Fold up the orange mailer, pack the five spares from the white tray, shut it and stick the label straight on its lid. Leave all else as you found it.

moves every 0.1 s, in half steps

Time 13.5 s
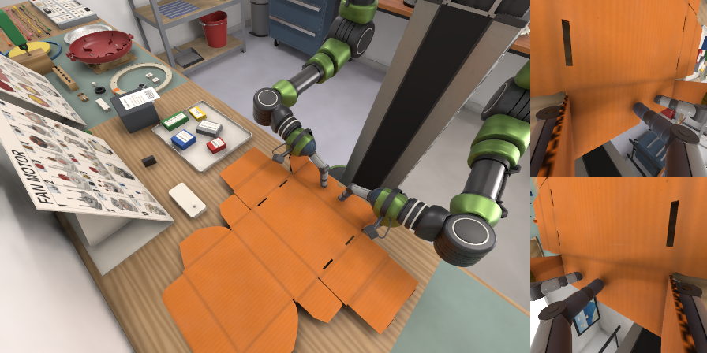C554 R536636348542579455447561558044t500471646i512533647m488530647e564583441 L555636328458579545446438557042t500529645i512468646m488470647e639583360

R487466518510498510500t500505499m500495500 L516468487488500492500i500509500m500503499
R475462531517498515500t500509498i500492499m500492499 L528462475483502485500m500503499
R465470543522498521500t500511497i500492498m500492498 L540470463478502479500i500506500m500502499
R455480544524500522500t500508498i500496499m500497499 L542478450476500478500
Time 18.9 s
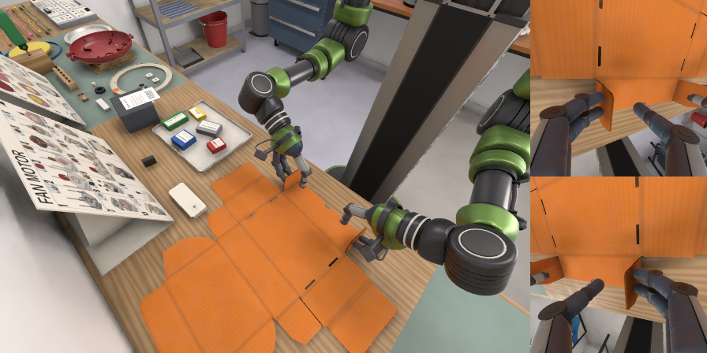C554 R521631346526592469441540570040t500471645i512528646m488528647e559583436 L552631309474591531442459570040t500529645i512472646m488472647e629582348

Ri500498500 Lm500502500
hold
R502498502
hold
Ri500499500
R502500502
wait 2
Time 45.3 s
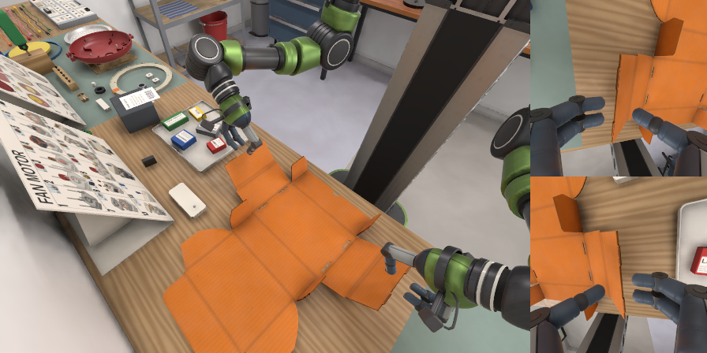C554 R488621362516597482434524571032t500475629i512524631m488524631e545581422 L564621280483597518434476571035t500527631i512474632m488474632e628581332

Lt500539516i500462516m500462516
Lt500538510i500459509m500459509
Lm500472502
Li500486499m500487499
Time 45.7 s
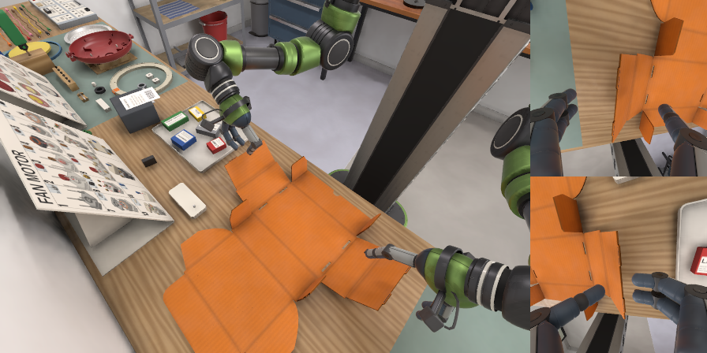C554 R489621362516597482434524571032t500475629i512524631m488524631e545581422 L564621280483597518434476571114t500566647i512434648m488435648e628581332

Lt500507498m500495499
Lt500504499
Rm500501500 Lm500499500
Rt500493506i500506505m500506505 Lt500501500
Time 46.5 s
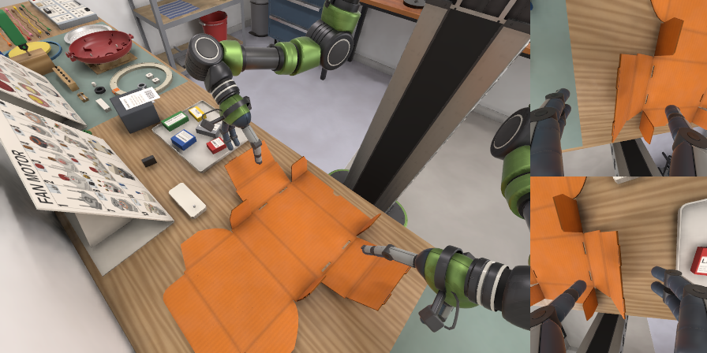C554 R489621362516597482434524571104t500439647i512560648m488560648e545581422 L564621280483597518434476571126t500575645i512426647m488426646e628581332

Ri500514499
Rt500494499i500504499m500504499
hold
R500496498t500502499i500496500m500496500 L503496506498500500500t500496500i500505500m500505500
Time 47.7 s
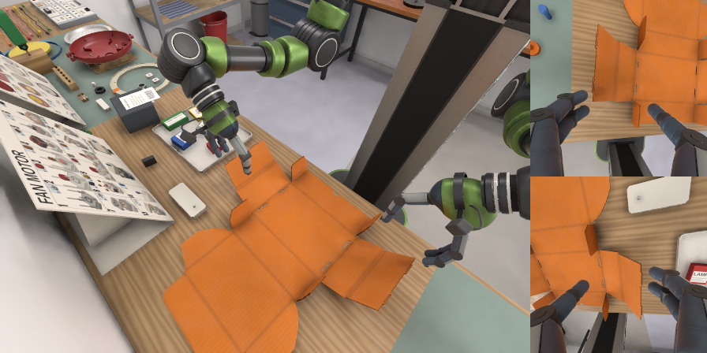C554 R483612346516598492433517573082t500450646i512549647m488548646e532575410 L571612298466594490434484574082t500550646i512450647m488452647e648581366

R484504407518498501500t500512500i500488500m500488500 L535518597458482526500t500488500i500511500m500512500
R489520411518498501500t500512500i500488500m500488500 L535534596458496526500t500488500i500512500m500512500
R495534414519498503500t500512500i500488500m500488500 L528548591458506526500t500488500i500512500m500512500
R502546418519498503500t500503500i500498500m500498500 L518562584458508526500t500495500i500511500m500505500
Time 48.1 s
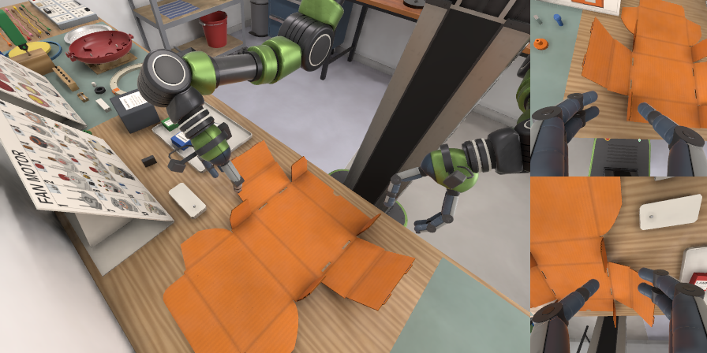C554 R480613331516599504433508574050t500466646i512534647m488532647e524568398 L575615314455582465431492572051t500534646i512465647m488467647e669570387

R516554430517498503500t500511498i500492499m500492499 L500576571460504525500t500495500i500505500m500505500
R527560445514498502500t500502500i500498500m500499500 L481590556461500523500i500502499m500502499
R531574468511500502500t500510498i500492499m500492499 L466592524470498517500i500502500m500502500
R529586489506500501500t500500501i500499500m500500501 L454586492t500496499i500504499m500503500
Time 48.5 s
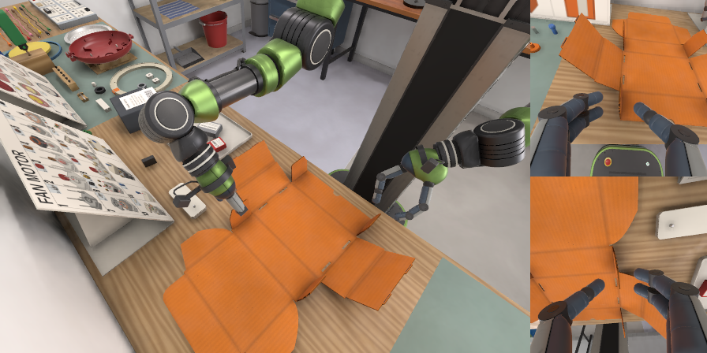C554 R482621323516598512432502573040t500472645i512529646m488528646e522563389 L574625322446569452433498574042t500530646i512470647m488472646e687564379

R519576503t500498500i500499500 L457562477t500499500i500502500m500501500
Rt500496501
R503522508m500501500 L485514493t500501500m500499500
R503506506 L496504499t500501500
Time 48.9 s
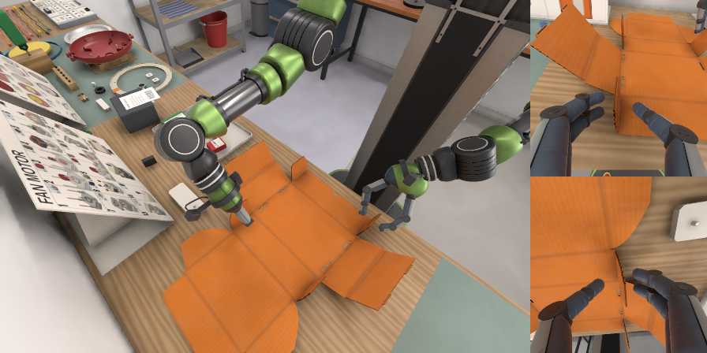C554 R485632322516598514432500573039t500471645i512527646m488528647e523563389 L568635320444564448432500573039t500528646i512472646m488473646e683568374

hold
hold
Rt500502500i500498500m500497500 Lt500498500i500502500m500502500
Rt500505500i500496500m500495500 Lt500495500i500505500m500505500
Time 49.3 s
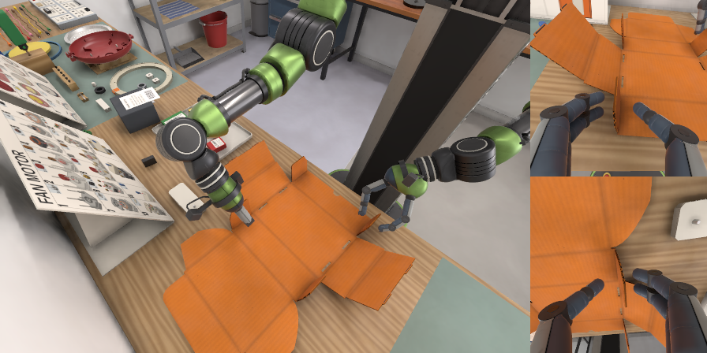C554 R485632322515598514432500573039t500471645i512527646m488528647e523563389 L568635319444564448432500573039t500528645i512473646m488472646e682568374

Rm500495500
Rt500505500i500496500m500495500 Lt500495500i500505500m500504500
Rt500505500i500496500m500495500 Lt500495500i500505500m500504500
Rt500505500i500496500m500495500 Lt500495500i500505500m500504500
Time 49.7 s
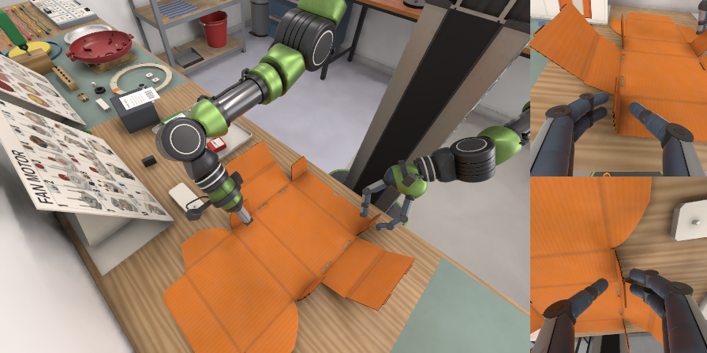C554 R485632322515598514432500573029t500477645i512523646m488522647e523563389 L568635319444565448432500573029t500523645i512478646m488477646e682568374

Rt500505500i500496500m500495500 Lt500495500i500505500m500504500
Rt500505500i500496500m500495500 Lt500495500i500505500m500504500
Rt500505500i500496500m500495500 Lt500495500i500505500m500504500
Rt500505500i500496500m500495500 Lt500495500i500505500m500504500
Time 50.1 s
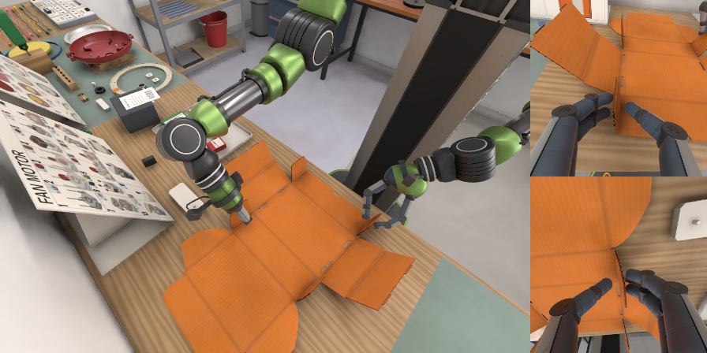C554 R485632322515598514432500573016t500484645i512518646m488516647e523563389 L568635319444565448432500573016t500516645i512484646m488482646e682568374

Rt500505500i500496500m500494500 Lt500495500i500505500m500504500
Rt500505500i500496500m500494500 Lt500495500i500505500m500504500
Rt500505500i500496500m500494499 Lt500495500i500505500m500504500
Rt500505500i500496500m500494499 Lt500495500i500505500m500504500
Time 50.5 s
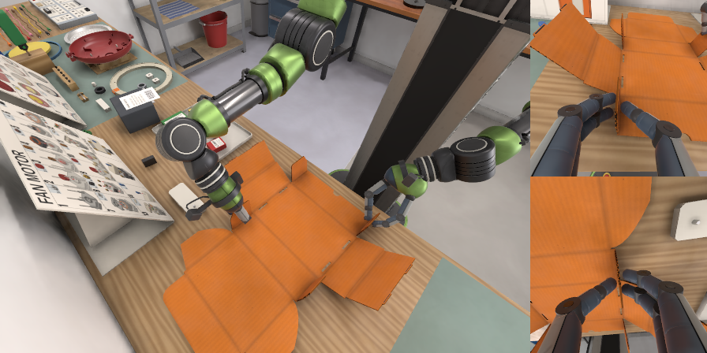C554 R485632322515598514432500573005t500489645i512513646m488510647e523563389 L568635319444565448432500573005t500510645i512490647m488487646e682568374

Rt500505500i500496500m500494500 Lt500495500i500505500m500504500
Rt500500499i500496500m500499500 Lt500500499i500500499m500505500
Rt500499499i500496500m500500499 Lt500501499i500500499m500505500
R507496503495500507500i500496500m500500499 L494494501509500492500m500505500
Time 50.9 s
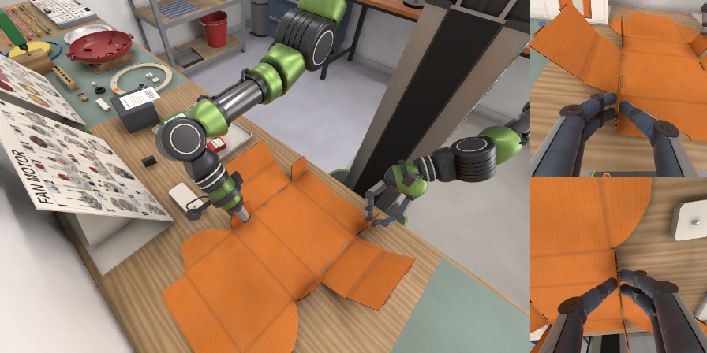C554 R485632322515598514432500573002t500490645i512509646m488509647e523563389 L568635320444565448432500573002t500510645i512490647m488492647e682568374

R513494506490500512500i500496500 L487488496517502481500t500497499i500503499m500501499
R520490509483500519500t500502499i500499499m500498499 L480482491527502471500t500488495i500509497m500506497
R520488511479500522500t500511495i500493496m500491496 L480482487532502464500t500480490i500515493m500513493
R520488513479502522500t500519490i500486493m500485493 L479482483534502462500t500478488i500517492m500517491
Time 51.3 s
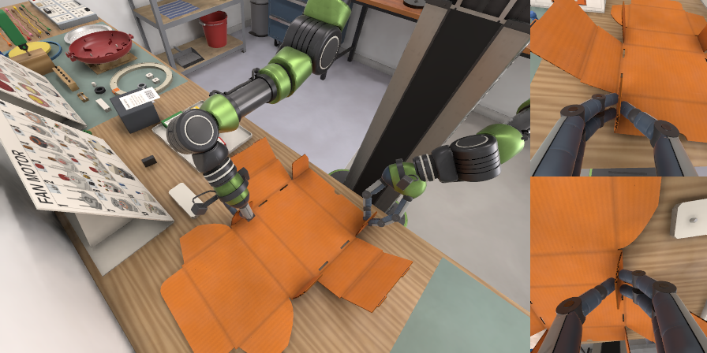C554 R487631323508599508432500573000t500491645i512508646m488507646e529569395 L565633319451576457433499574000t500507644i512492646m488492647e677572373

R520490513479502522500t500521488i500482491m500483492 L479482481534502460500t500480489m500518491
R523490514479502522500t500520489 L478484479534502460500
R522492512479502522500 L476486478534502460500
R523492514479502522500 L476488478536502459500i500515493m500519490
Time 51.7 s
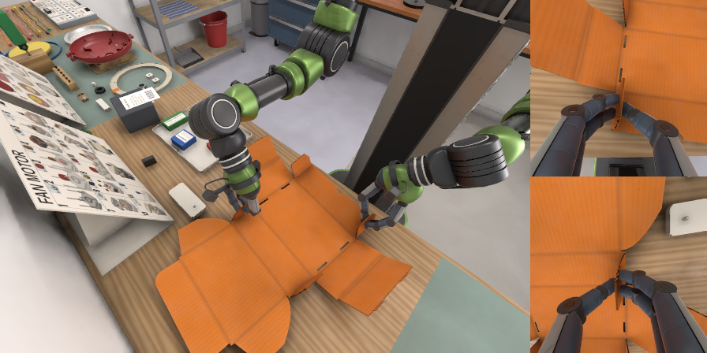C554 R489630324496600497433500574000t500492644i512508646m488506645e538575403 L563632316468590472434500575000t500507644i512494645m488491647e664578368

R521494515479502522500m500485493 L474490478536502459500
R521494515477502522500 L474492478536502459500
R521496517478502524500 L474494478536502459500
R521496517478500524500 L474498478536502459500
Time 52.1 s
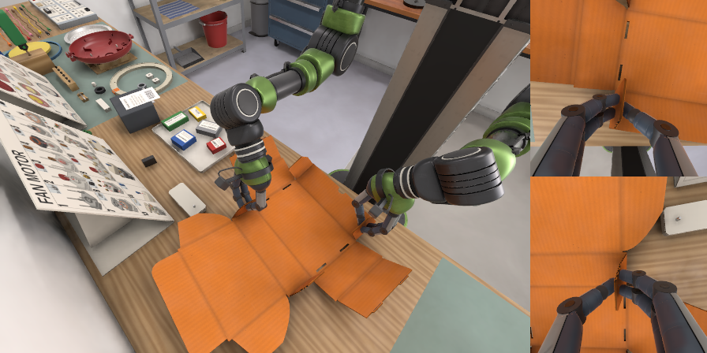C554 R492629326484598486434500575000t500492644i512508646m488506645e546580412 L560631313487599489435500576000t500507644i512494645m488490647e648582357

R521498517480500524500 L472498476534502460500i500513494m500521489
R521498517479500522500 L474500478530502464500
R521500517479500522500 L474502480524502474500
R523500516477500522500 L477506482517502483500
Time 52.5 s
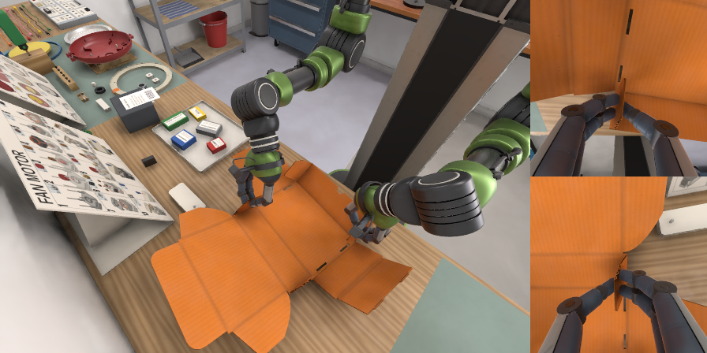C554 R494629328472593477435499576000t500492644i512508646m488506645e554582420 L556631310507600505436501577000t500507644i512494645m488491647e633583346

R523502514478500524500 L479508483
R523502514478500524500 L479512483
R521504515479500522500 L481514485
R519504515483500519500 L481518485
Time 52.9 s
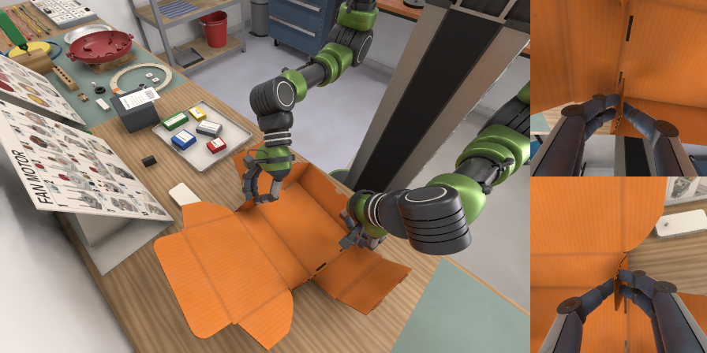C554 R496629330461586467435499576000t500492644i512508646m488506645e561583429 L554632308511599509436500577000t500507644i512494645m488491646e627582342

R518504513486500515500i500481490 L481522485
R518504513488500512500 L482526487
R518506513490500512500 L484526489
R521510515488500514500 L489524494
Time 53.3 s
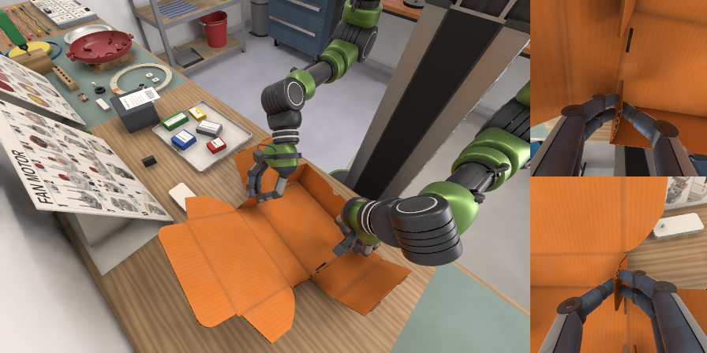C554 R498629332455581462436500576000t500492644i512508646m488506645e566583435 L551634305511599509436500577000t500506644i512493646m488491645e624582339

R525512516485500517500
R528516520483500519500 Lt500482490i500515492
R528520522481500519500
R528524522481500519500
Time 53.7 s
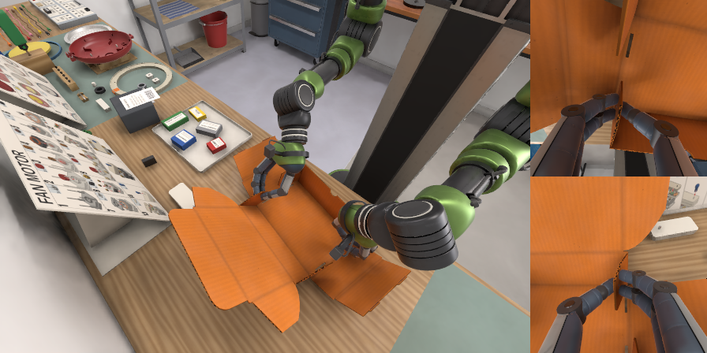C554 R501630334447572456436500577000t500492644i512508646m488506645e571582441 L550635305511599509436500577000t500506644i512493646m488491645e623581339

R526530522481500521500
R526534520483500519500
R524538520485500519500
R519540517487498516500i500484493m500485493
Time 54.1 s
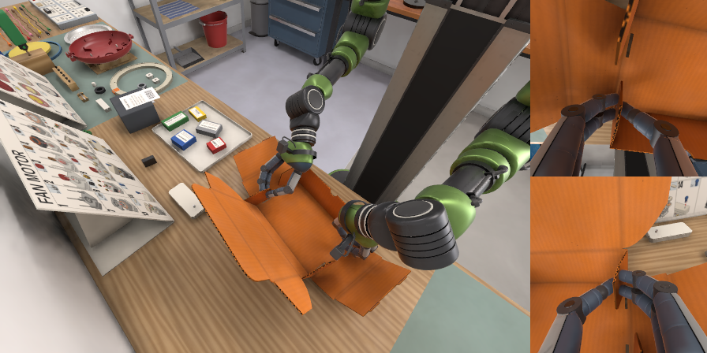C554 R504631337438560449437500577000t500492644i512508645m488506645e575581448 L550635305511599509436500577000t500506644i512493646m488491645e623581338

R517542517488498514500
R510536512491498510500
R505532507
hold
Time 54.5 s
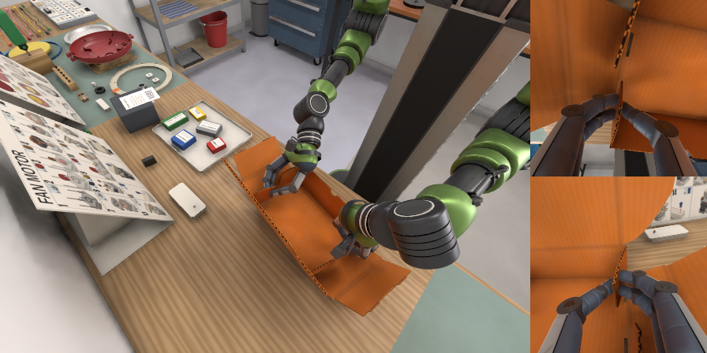C554 R507634339434553446436500577000t500492644i512507645m488506645e577580452 L550635305511599509436500577000t500506644i512493646m488491645e623581339

hold
hold
R496520499504500497500
hold
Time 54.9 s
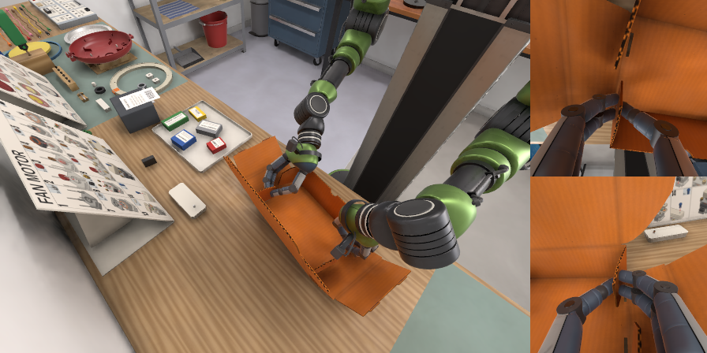C554 R507634339434551445437500577000t500492644i512507645m488505645e577580452 L550635305511599509436500577000t500506644i512493646m488491645e623581339

hold
hold
R501514506505506495500 L496510499500508500500
R506510511505514495500 L491510495500516500500
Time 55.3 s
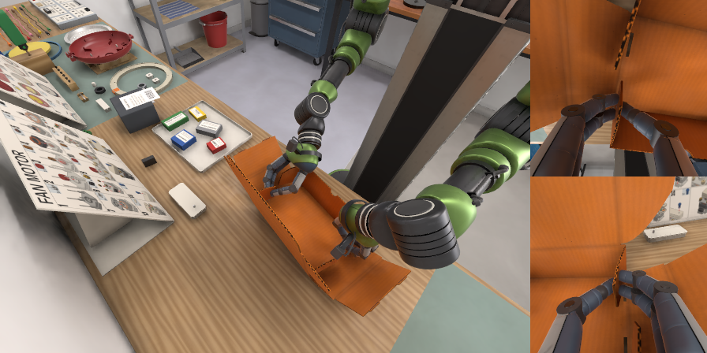C554 R507634340433552446437500578000t500492644i512507645m488505645e577580453 L550635305511599509437500577000t500506644i512493646m488491645e623581338

R509512515505520495500 L489512494500522500500
R509514515503522495500 L487514494500522502500t500483491i500517492m500519492
R506512511503512495500 L491512497
R501508504501500496500m500483491 L498508502498504502500
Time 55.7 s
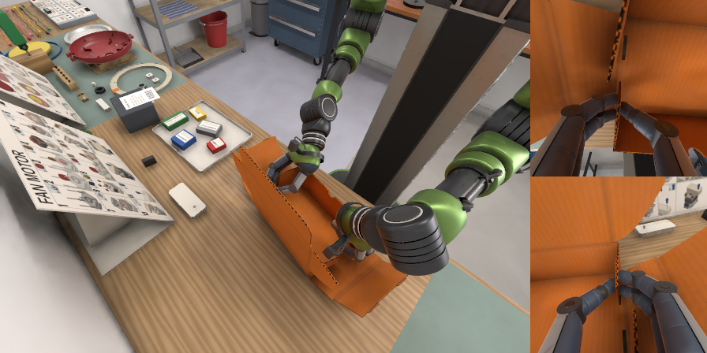C554 R507635342429553454445500584000t500492644i512507645m488506646e575579455 L549636304512599508445500584000t500506644i512492646m488493645e620581336

R496506499502488498500 L503506508498494502500
R493506493502484498500 L508506513500486502500t500482491i500518491m500517493
R493508493500484498500 L508508513504486497500
R495514493500486498500 L506512511507488493500
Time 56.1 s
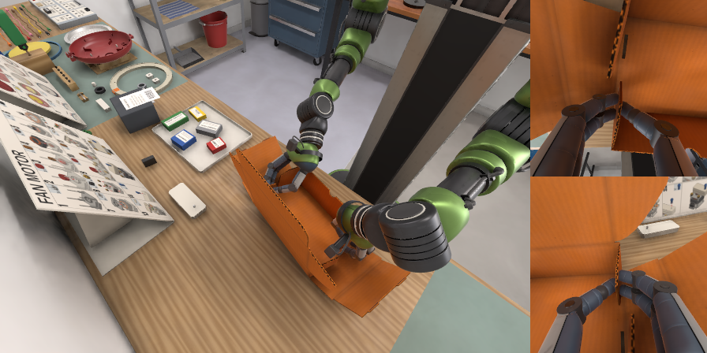C554 R507635341432554450441500580000t500492644i512507645m488506646e577579454 L549635304512599508442500581000t500507644i512493646m488492645e621581337

R495518497496488503500 L503516508507492491500
R498520498495490507500
R498522500492494512500 L503514506504498497500
R500520500490496512500
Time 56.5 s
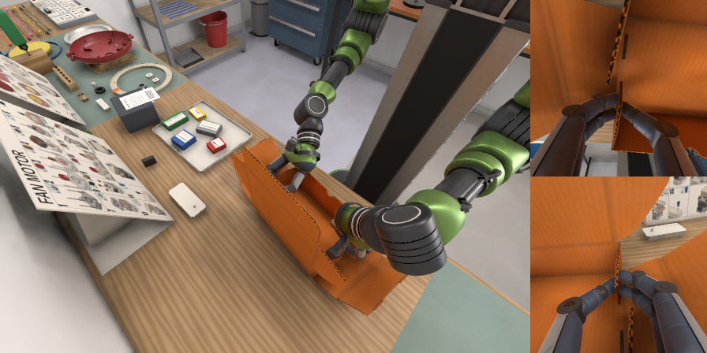C554 R506636341433550445436500577000t500492644i512507645m488506646e578580453 L549636305516598511439500579000t500507644i512493646m488492645e620580336

hold
R498516500497500505500
hold
Rm500484492
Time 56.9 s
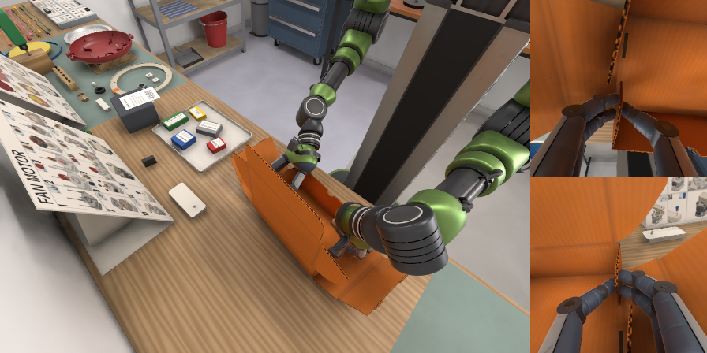C554 R507636341432546443436500577000t500492644i512507645m488506646e578579453 L550636305515598512439500579000t500507644i512493646m488492645e620580336

hold
hold
R500512498504502497500 L500512500500504500500
R502510500505508493500 L498514498500506500500
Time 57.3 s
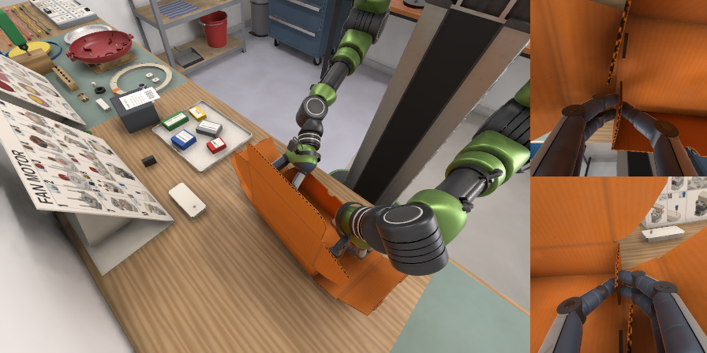C554 R507636341432547444437500577000t500492644i512507645m488506646e578579453 L550636305515598512439500579000t500507644i512493646m488492645e620580336

R504506499508512488500 L495514495502510500500
R506504501508514488500 L493512493502510500500
R506506501505508495500 Lt500482491i500518490m500517492
R505508503498502502500 L496508499500506502500
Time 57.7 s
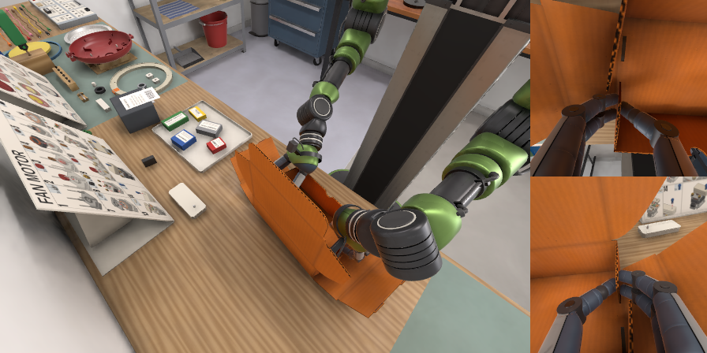C554 R507636341431552450441500581000t500492644i512507645m488506646e576580454 L549637304517598512443500582000t500507644i512493646m488493645e618580335

R505512503493498509500 L498506500
R503514506490498512500
R503514506493500509500
hold
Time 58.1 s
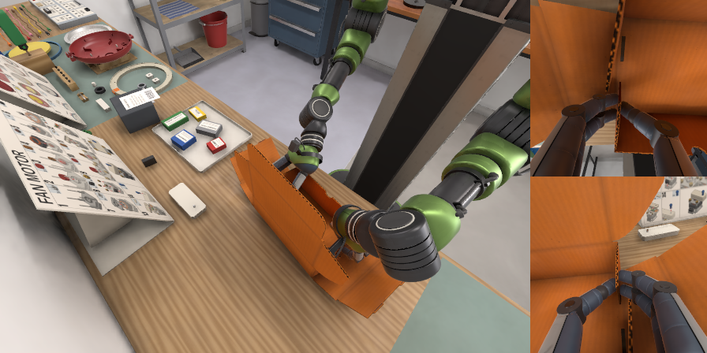C554 R507636341429547448441501581000t500492644i512507645m488506646e577579454 L549637304517598512444500583000t500507644i512493646m488493645e618580335

hold
hold
hold
Li500519489m500515494
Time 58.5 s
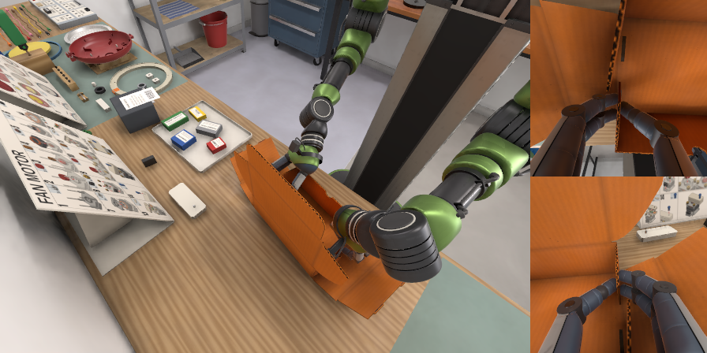C554 R507636342428547449441498581000t500492644i512507645m488506646e577579454 L549637304517598512444500583000t500507644i512493646m488493645e618580335

Lt500486493i500515492m500511495
Lt500495498i500505498m500504499
Lt500501500i500499500m500499500
Lt500502500i500498500m500498500
Lt500503500i500497500m500497500
Lt500504500i500496500m500496500
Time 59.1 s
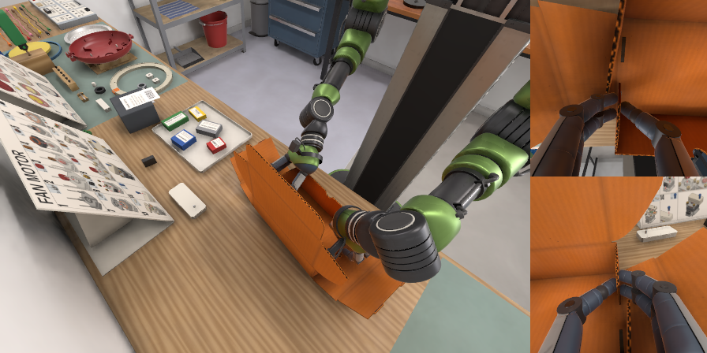C554 R507636342428547449441498581000t500492644i512507645m488506646e577579455 L549637304516598512444500583002t500510645i512490647m488491645e618580335

Lt500513500i500487500m500487501
Lt500520501i500480500m500479501
Lt500525501i500476500m500477501
Lm500482500
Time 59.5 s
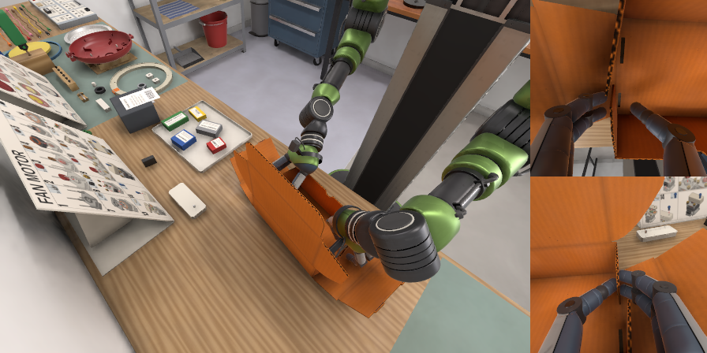C554 R507636342428547449441498581000t500492644i512507645m488506646e577579455 L549638304516598511444499583039t500529646i512472647m488473647e618580335

Lm500490500
Lm500495500
Li500497500
hold
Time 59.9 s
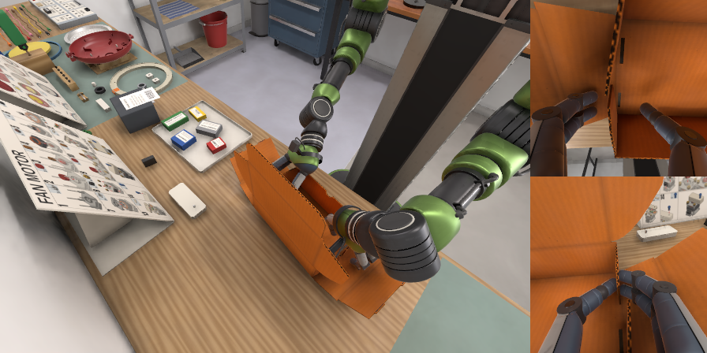C554 R507636342428547449441498581000t500492644i512507645m488506646e577579455 L549637304516598511444499583058t500539646i512463647m488463646e618580335

L500492500
L502458500497498505500
L506418499493498509500
L514394498489494520500
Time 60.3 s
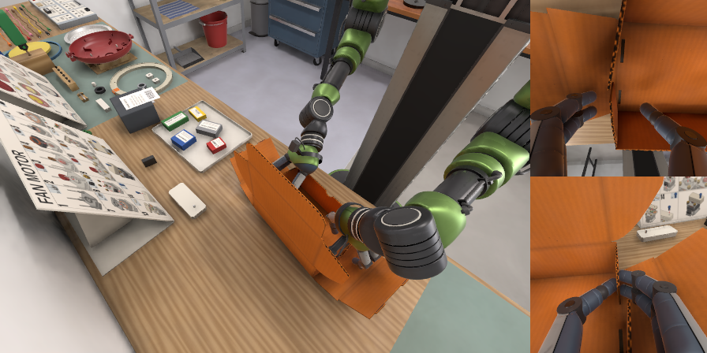C554 R507636342428547449441498581000t500492644i512507645m488506646e577579455 L549635304515598511444499583059t500539646i512462647m488463646e619580336

L521390492485494529500i500501500
L530404477484492537500
L537420457483492542500
L545438431485492543500
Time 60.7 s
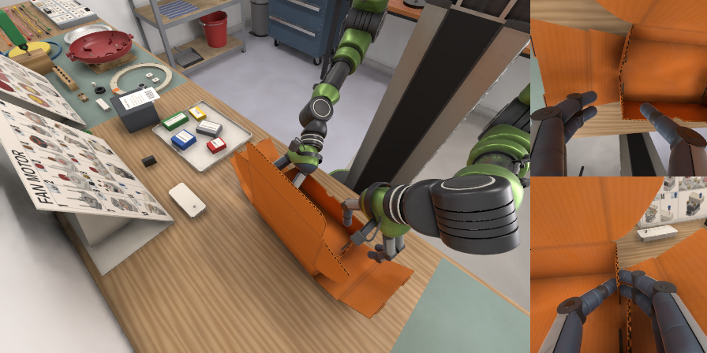C554 R507636342428547449441498581000t500492644i512507645m488506646e577579455 L552618301497600503441496581059t500539646i512462647m488463646e627582340

L550454410485494545500
L550468390487494545500
L546482376489494544500
L540496367491494542500
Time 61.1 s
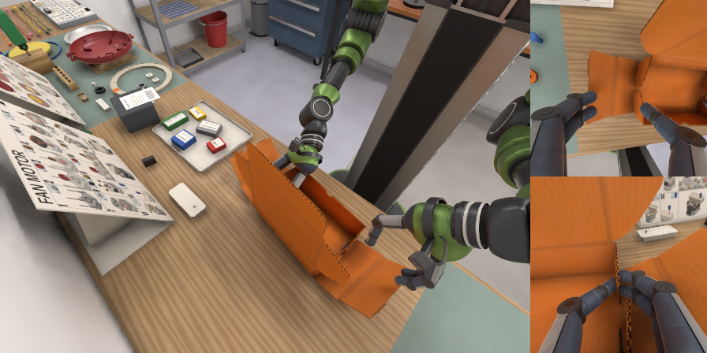C554 R507636342428547449441498581000t500492644i512507645m488506646e577579455 L559611286473596496440487579059t500539646i512462647m488463646e632583342

L534510364493494540500
L524528368494494538500
L516550380496492537500
L503580408499494533500
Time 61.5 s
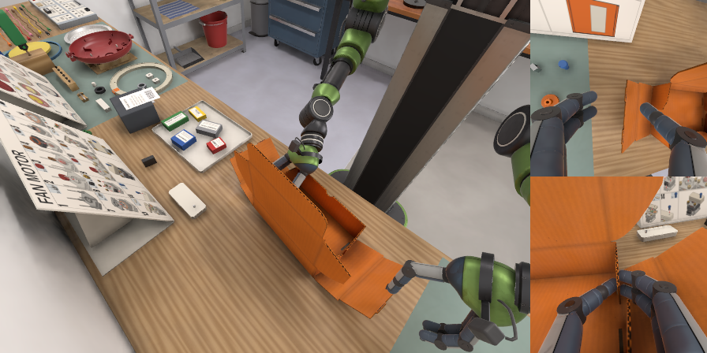C554 R507636342428547449441498581000t500492644i512507645m488506646e577579455 L563613268456589493442478578059t500539646i512462647m488463646e631582334

L492600441500494526500
L489584471
L490552490
L496522499
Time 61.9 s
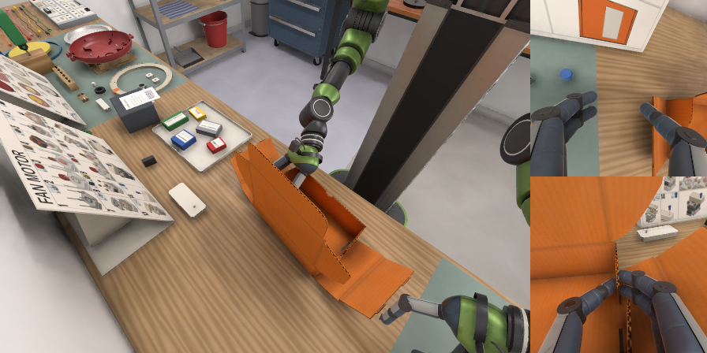C554 R507636342428547449441498581000t500492644i512507645m488506646e577579455 L561627258444582492443469576059t500539646i512462647m488463646e631581330

hold
hold
hold
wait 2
L498500500
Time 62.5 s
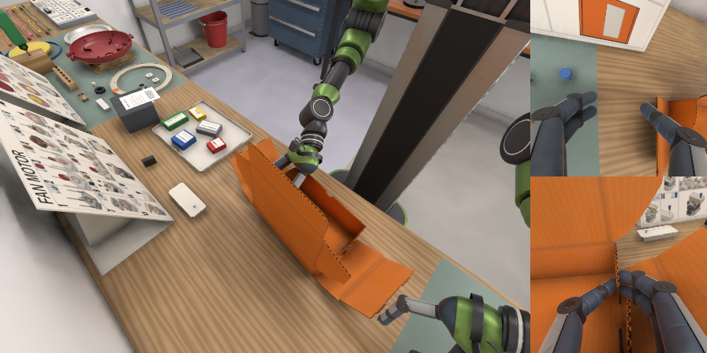C554 R507636342428547449441498581000t500492644i512507645m488506646e577579455 L561628258444582491443469576059t500539646i512462647m488463646e631581330

L496500501
hold
hold
hold
L495520517503498504500
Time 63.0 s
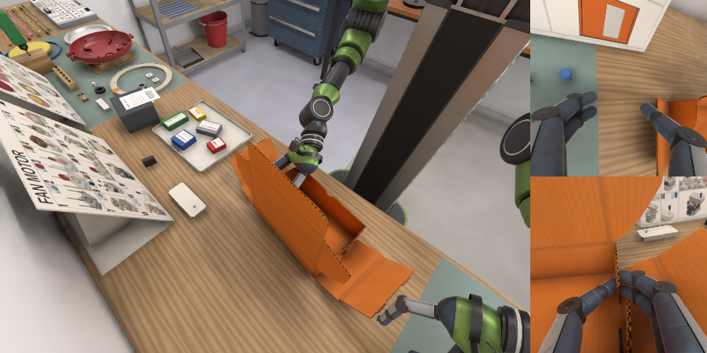C554 R507636342428547449441498581000t500492644i512507645m488506646e577579455 L561628258444582491443469576059t500539646i512462647m488463646e631581330

L489536532504496510500
L483522545506494513500
L476492547507494519500
L465460555508494523500
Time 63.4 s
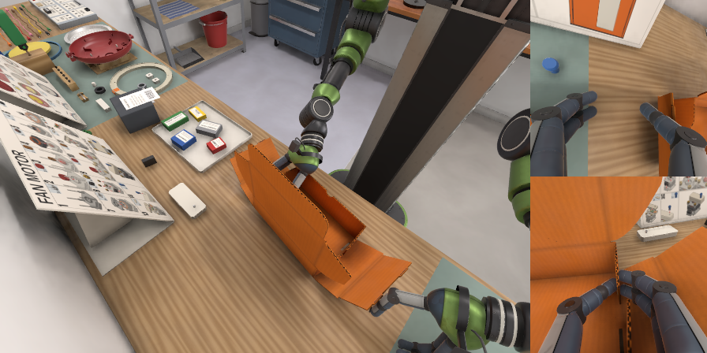C554 R507636342428547449441498581000t500492644i512507645m488506646e577579455 L559631262440579492443464574059t500538646i512462647m488463646e632582334

L454444563508494525500
L446444576506492525500
L439452583504492526500
L434466590500490522500
